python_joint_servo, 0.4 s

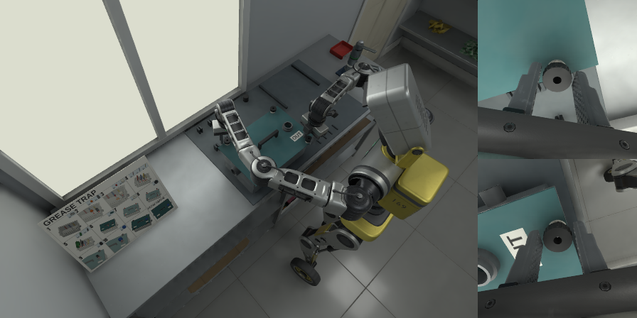R joints 87 22 -84 114 89 -95 -166, 344 -26 187, 0 0 -100, -98 21 0, 36. L joints 89 24 -85 49 86 -93 166, 599 227 188, 0 0 -100, 62 78 0, 36. Torso joints 468. Base. Camera 90 721 1219, 34 -38 -86, -73 -68 1
right.servo_j([1.515, 0.378, -1.468, 1.985, 1.557, -1.664, -2.898])
right.gripper.move(0.036)
left.servo_j([1.560, 0.427, -1.480, 0.857, 1.503, -1.631, 2.896])
left.gripper.move(0.036)
torso.move(0.468)
base.move(0.000, 0.000, 0.000)

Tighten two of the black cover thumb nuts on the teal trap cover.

right.servo_j([1.520, 0.379, -1.482, 1.984, 1.557, -1.652, -2.716])
right.gripper.move(0.021)
left.servo_j([1.558, 0.427, -1.481, 0.857, 1.505, -1.629, 2.714])
left.gripper.move(0.021)
torso.move(0.470)
